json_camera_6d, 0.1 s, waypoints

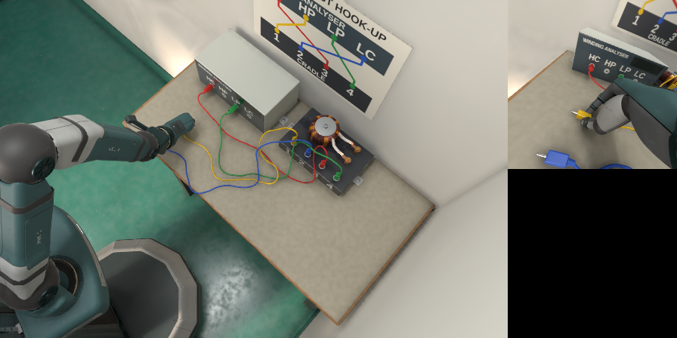R -219 -125 1192, -16 2 99, 83 -54 15, 1, tips 16 33 124, 17 56 125, 7 43 71. Camera 1087, -2 -35 -94
{"arm": {"position": [-0.219, -0.125, 1.192], "rotation": [-0.532, -0.844, -0.070, 0.831, -0.536, 0.147], "gripper": 0.001, "thumb": [0.016, 0.033, 0.124], "index": [0.017, 0.056, 0.125], "middle": [0.007, 0.043, 0.071]}}

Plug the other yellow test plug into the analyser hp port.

{"arm": {"position": [-0.219, -0.125, 1.191], "rotation": [-0.531, -0.844, -0.072, 0.832, -0.536, 0.143], "gripper": 0.001, "thumb": [0.016, 0.045, 0.121], "index": [0.018, 0.046, 0.122], "middle": [0.007, 0.043, 0.069]}}
